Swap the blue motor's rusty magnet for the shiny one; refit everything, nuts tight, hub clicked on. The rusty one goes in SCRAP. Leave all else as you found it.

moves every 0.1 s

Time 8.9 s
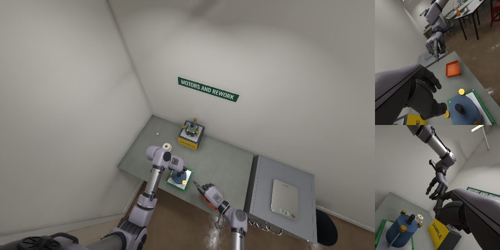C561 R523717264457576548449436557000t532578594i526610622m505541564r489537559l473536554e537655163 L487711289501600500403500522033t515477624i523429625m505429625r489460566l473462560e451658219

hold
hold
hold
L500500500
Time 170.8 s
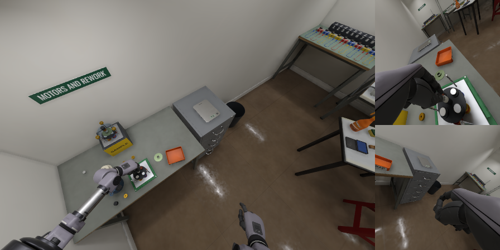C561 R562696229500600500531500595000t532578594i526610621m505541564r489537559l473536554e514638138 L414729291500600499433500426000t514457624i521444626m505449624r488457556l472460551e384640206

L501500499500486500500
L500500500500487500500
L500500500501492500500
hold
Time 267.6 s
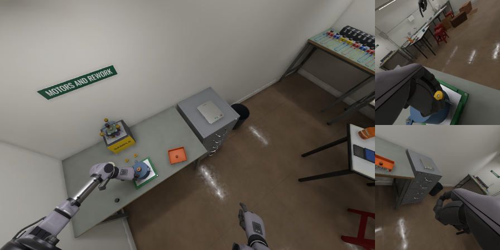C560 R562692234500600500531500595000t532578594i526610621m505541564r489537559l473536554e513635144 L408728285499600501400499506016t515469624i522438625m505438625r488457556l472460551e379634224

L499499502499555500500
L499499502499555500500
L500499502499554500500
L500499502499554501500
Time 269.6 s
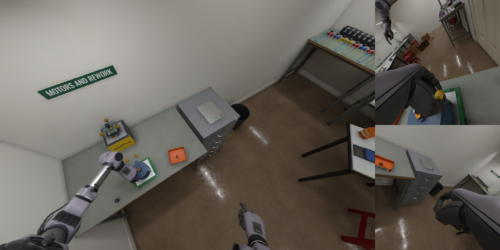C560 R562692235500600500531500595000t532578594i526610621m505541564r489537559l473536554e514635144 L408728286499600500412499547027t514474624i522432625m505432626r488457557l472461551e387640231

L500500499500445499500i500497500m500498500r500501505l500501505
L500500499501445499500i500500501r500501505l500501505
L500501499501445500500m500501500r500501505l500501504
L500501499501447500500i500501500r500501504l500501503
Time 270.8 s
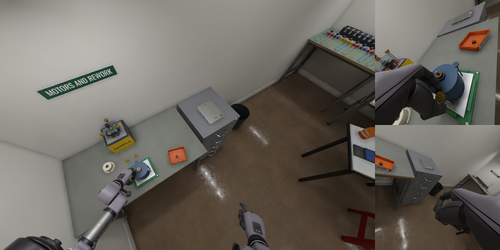C560 R562692235500600500531500595000t532578594i526610621m505541564r489537559l473536554e513635144 L409728286501600499498499400031t515476624i523430625m505430625r489460566l473463559e397638193

L501501501501453502500
L501501501500449502500
L500500501500447501500
L499500500500445501500
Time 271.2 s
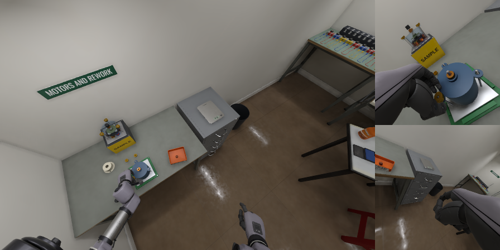C560 R562692235500600500531500595000t532578594i526610621m505541564r489537559l473536554e513635144 L409728286501600500563499422031t515476624i523430625m505430625r489460566l473463559e412645194

L499500500500444501500
L500500500499444501500
L499499500499445501500
L500499500499444501500
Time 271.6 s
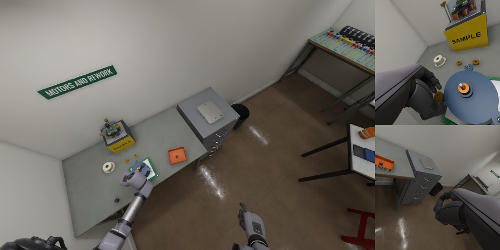C560 R562692235500600500531500595000t532578594i526610621m505541564r489537559l473536554e513635144 L409728286501600501600499490031t515476624i523430625m505430625r489460566l473463559e424651207

L500500500498445501500
L499500500498444500500
L499499500498446500500
L499499499498455500500
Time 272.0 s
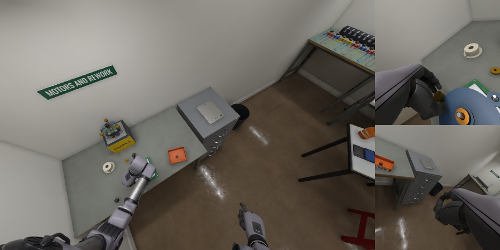C560 R562692235500600500531500595000t532578594i526610621m505541564r489537559l473536554e513635144 L408728287501600502578498563031t515476624i523430625m505430625r489460566l473463559e424654225

L500499499498467500500
L500500499498482500500
hold
hold
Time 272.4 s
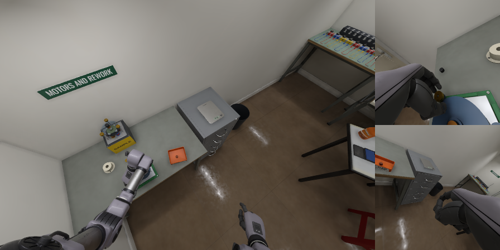C560 R562692235500600500531500595000t532578594i526610621m505541564r489537559l473536554e514635144 L408728286500600500555500584031t515476624i523430625m505430625r489460566l473463559e422653231

hold
Li500502500m500502500
L500500500500501500500t500496501i499505500m500505500
L500500500t500496500i499505500m500505500
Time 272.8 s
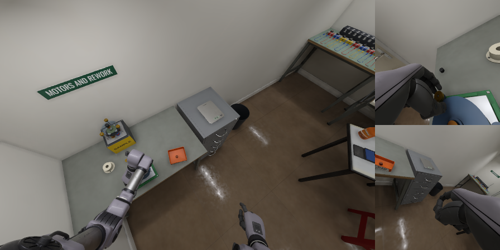C560 R562692235500600500531500595000t532578594i526610621m505541564r489537559l473536554e514635144 L408728286500600500556500583026t515475625i522433626m505434625r489460566l473463559e422653231

L500500500500503500500t500496500i499506500m500505500
L500500500500506500500t500495500i499506500m500503500
L500500500500511500500i499506500m500500499
L501500501501521500500t500496500i500501499
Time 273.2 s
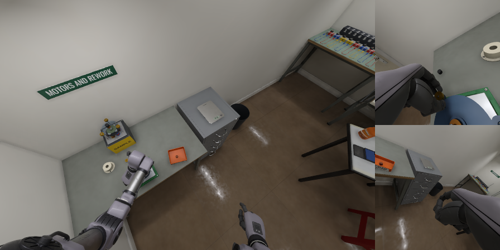C560 R562692235500600500531500595000t532578594i526610621m505541564r489537559l473536554e514635144 L408728286500600500565500576019t515471625i522437626m505435625r489460566l473463559e423653230

L501500501501532500500t500495498i500504498m500504498
L501501500500544500500t501490496i499508497m500508498r500500497l500500498
L501500499500552500500t501485495i499511497m500511497
L501500499500554500500i499509497r500500497l500500497
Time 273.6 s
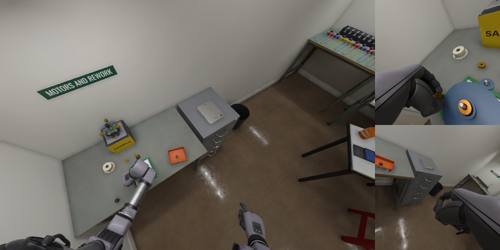C560 R562692235500600500531500595000t532578594i526610621m505541564r489537559l473536554e513635144 L408728287501600500595499532016t516469624i522440625m505437625r489459563l473463558e426653218

L501500499501556500500i499508498r500500497
L501500499501556500500m500508497l500500498
L501500498501556500500t500484495r500500497l500500498
L500500498500556500500
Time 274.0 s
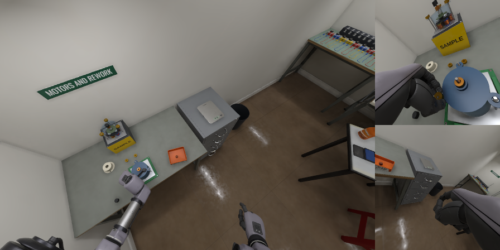C560 R562692235500600500531500595000t532578594i526610621m505541564r489537559l473536554e514635144 L409728287500600500590499456015t516470624i522440625m505438625r489459560l473463555e420649200

L500500498500556500500r500499497l500499498
L499500498501556500500
L498500498501555499500t499484495r500499498l500499498
L498500498500549499500
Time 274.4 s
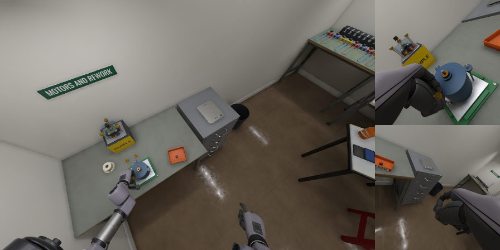C560 R562692235500600500531500595000t532578594i526610621m505541564r489537559l473536554e514635144 L409728286500600499524499403016t516470624i522440625m505438625r488458557l473461553e405642192

L498500499500544500500
L497500499500542500500m500507497r500499499l500499499
L496500500500540500500
L496500500500540500500
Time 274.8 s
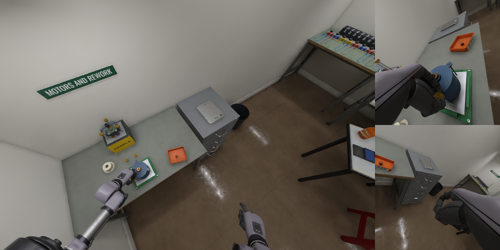C560 R562692234500600500531500595000t532578594i526610621m505541564r489537559l473536554e514635144 L409728286499600500466499406016t516470624i522440625m505438625r488457556l472461552e392636195

L497500501500541500500
L496500501499543500500
L497499501499545499500
L497499502499549499500
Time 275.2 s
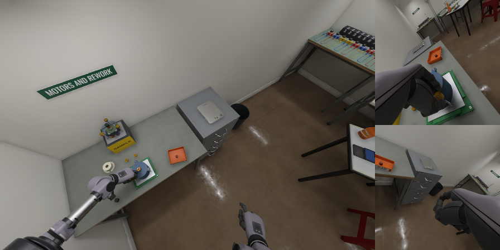C560 R562692234500600500531500595000t532578594i526610621m505541564r489537559l473536554e514635144 L409728285499600500418499443016t516469624i522440625m505437625r488457556l472460551e378631208

L497499502500553499500
L497499503500556499500t498485495l500499499
L498499504500555499500
L498499504499556500500
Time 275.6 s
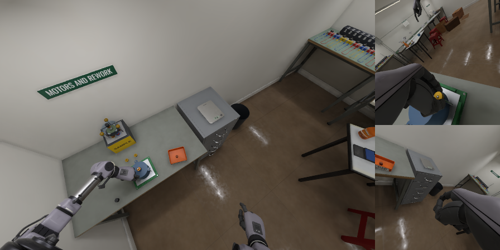C560 R562692234500600500531500595000t532578594i526610621m505541564r489537559l473536554e513635144 L408728285500600501401500517016t516469624i522440625m505437625r488457556l472460551e379633224

L499499504499557500500
L500499504499555500500
L500499504500556500500
L501499504500556501500
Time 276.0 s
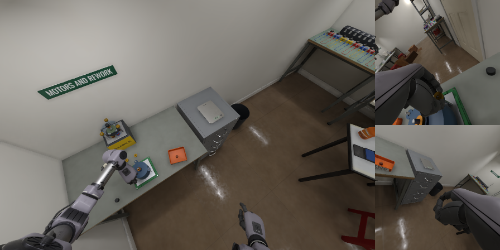C560 R562692234500600500531500595000t532578594i526610621m505541564r489537559l473536554e513635144 L408728285500600501442500582016t515469624i522440625m505436625r488457556l472460551e394643235

L502499504500554501500
L503499504499545501500
L502499502499533501500
L502499502500519500500
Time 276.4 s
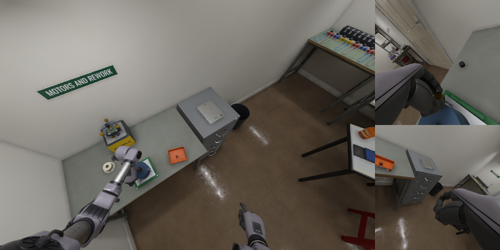C560 R562692235500600500531500595000t532578594i526610621m505541564r489537559l473536554e513635144 L408728286500600500496500600016t515469624i522440625m505436625r488457556l472460551e409649238

L502499501500507500500
hold
hold
L502499501500495500500t499489497i500506498m500507498
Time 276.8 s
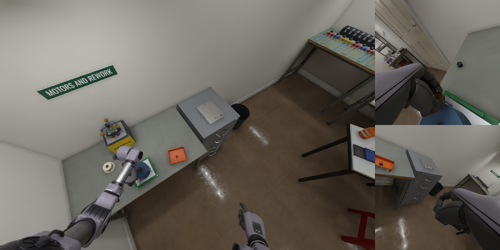C560 R562692235500600500531500595000t532578594i526610621m505541564r489537559l473536554e514635144 L408728286500600500498500600016t515469624i522440625m505436625r488457556l472460551e411650238

L502499501500489500500t500496499i500502499m500502499
L502499501500479500500t500501500i500499500m500500499
L502500501500469500500m500499500
L502500500500457500500t500501500
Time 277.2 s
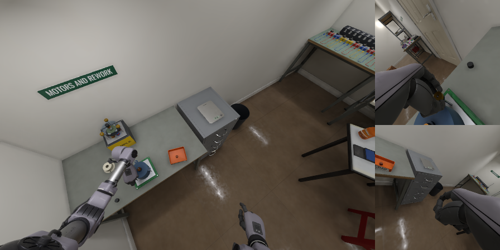C560 R562692235500600500531500595000t532578594i526610621m505541564r489537559l473536554e514635144 L408728286499600500471500596019t515470624i522438626m505435625r488457556l472460551e405648238

L502500500501449499500t500501500i500499500m500499500
L501499500501444499500t500503500i500498500m500498500
L501499500501443499500t500506500i501493499m500495500r500501503l500501502
L500499500500444499500i501492499m500496500r500501505l501502505
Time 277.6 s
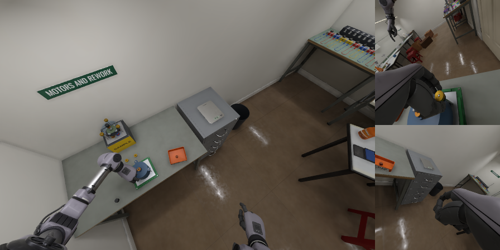C560 R562692235500600500531500595000t532578594i526610621m505541564r489537559l473536554e514635144 L409728286499600500409499541028t515475624i522432625m505431625r488458557l472460552e388640231

L500500499500444499500t500502500m500498500r500501505l501502506
L500500499501444499500i500499500r500501505l500502505
L500501499501444500500r500501505l500501504
L500501499501446500500r500501504
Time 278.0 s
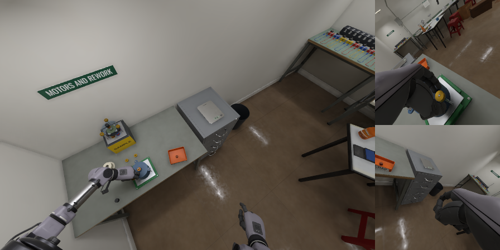C560 R562692235500600500531500595000t532578594i526610621m505541564r489537559l473536554e514635144 L409728286499600499404499473031t515476624i523429625m505430625r489459563l473463558e377631218

L500501499501448500500i500501500
L500501499501452500500
L501500500502456500500
L501500501502459501500
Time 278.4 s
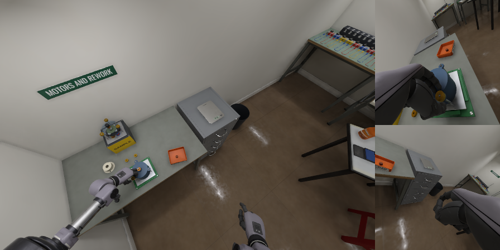C560 R562692235500600500531500595000t532578594i526610621m505541564r489537559l473536554e514635144 L409728286501600499449500414031t515476624i523430625m505430625r489460566l473463559e382632203

L501500500501459501500
L501501500500460501500
L500501500501459502500
L500501500501456502500
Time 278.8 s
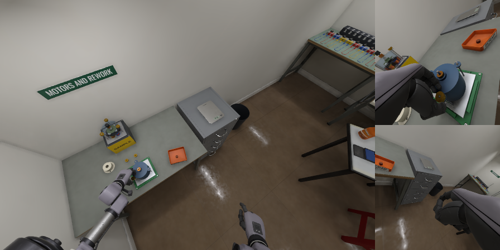C560 R562692235500600500531500595000t532578594i526610621m505541564r489537559l473536554e513635144 L409728286501600499505499400031t515476624i523430625m505430625r489460566l473463559e396638193

L501501500500453502500
L500500501500449502500
L500500502500445502500
L499500501500443501500
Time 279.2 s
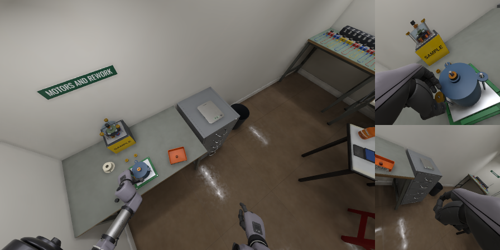C560 R562692234500600500531500595000t532578594i526610621m505541564r489537559l473536554e513635144 L409728286502600500571499430031t515476624i523430625m505430625r489460566l473463559e412645194

L499500500500443501500
L499500500499444502500
L500500500498444502500
L500499501498444501500
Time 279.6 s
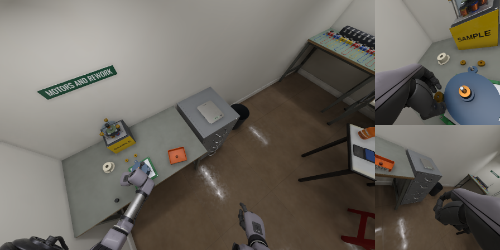C560 R562692235500600500531500595000t532578594i526610621m505541564r489537559l473536554e513635144 L409728286501600501600499501031t515476624i523430625m505430625r489460566l473463559e424651207

L499499500499444501500
L498499500499443501500
L499499499498446500500
L499499499498454500500
